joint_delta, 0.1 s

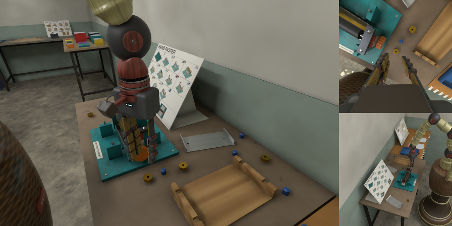R joints 1 7 43 108 1 21 -41, 453 -2 107, 0 1 -100, 64 -77 -1, 40. Torso joints 272. Base. Camera 388 -385 433, 30 82 -49, 93 -36 -3

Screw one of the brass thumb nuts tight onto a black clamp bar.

R499531518482490463436500 B500500500
